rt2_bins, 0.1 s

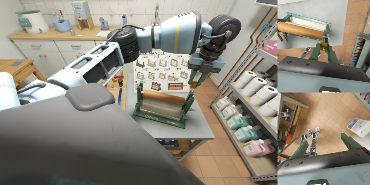R 307 -345 328, -1 0 -100, 0 -100 0, 110. L 557 127 273, -2 0 -100, 46 -89 -1, 27. Base. Head 45 46. Camera 125 56 575, 50 49 -72, 70 -71 0

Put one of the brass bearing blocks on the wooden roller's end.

0 128 128 128 128 128 128 0 129 126 119 128 128 128 216 128 128 128 128 128
